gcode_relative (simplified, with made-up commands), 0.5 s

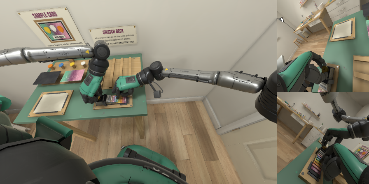R 334 241 834, -27 43 -86, -47 72 51, 0, tips 21 44 80, 17 50 125, 6 44 74, -10 40 66, -22 39 60. L 287 326 861, 1 0 -100, 92 -39 1, 18, tips 15 -30 124, 24 -63 125, 7 -64 125, -10 -41 57, -22 -41 52. Base. Head 23 47. Camera 144 30 1245, 50 27 -82, 38 -92 -7

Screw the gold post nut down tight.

T2 G91 G1 X-0.5 Y0.1 Z-0.2 A0.0 B0.0 C20.3 S23.7
T2 M100 (thumb) 0.5 11.6 2.6
T2 M100 (index) 0.9 -8.0 1.6
T2 M100 (middle) 0.1 -6.1 1.8
T2 M100 (ring) 1.3 0.3 0.2
